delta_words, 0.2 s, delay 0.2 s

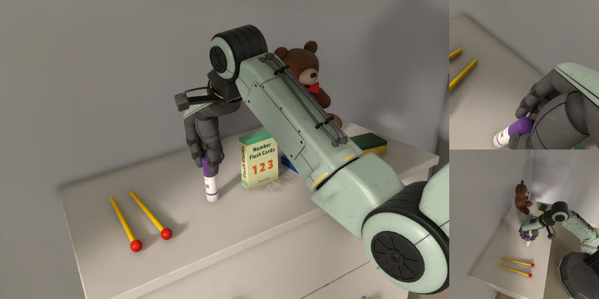R -65 342 663, 0 100 0, -48 0 88, 24, tips 20 35 149, 27 79 151, 5 76 149, -16 71 146. Camera 431, -4 43 90, 100 9 0

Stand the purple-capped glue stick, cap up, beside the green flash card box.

R right 9 up 63 near 12 open 31t500483500i500516499m500518500r500523500
